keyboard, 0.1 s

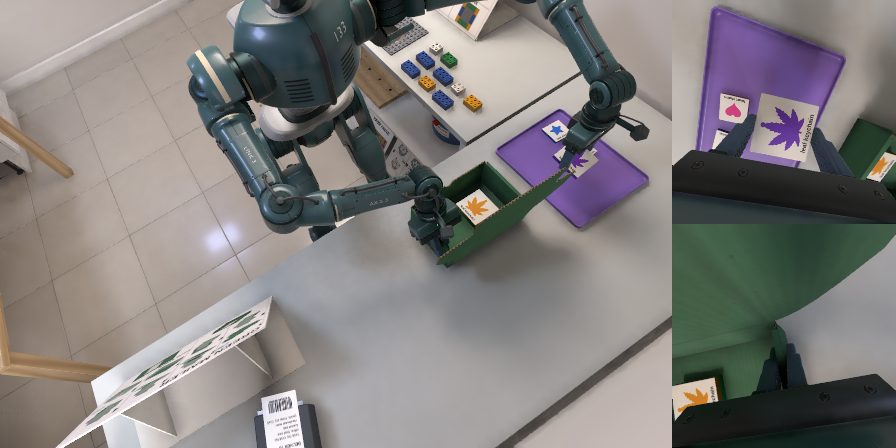R 128 913 358, 22 90 -37, -86 0 -51, 9. L 465 860 563, 5 100 -5, -80 1 -60, 75. Base. Camera 1765, -13 89 44, 99 14 0

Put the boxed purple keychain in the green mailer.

R> x5 L> a22 r3 s6 e1 x10
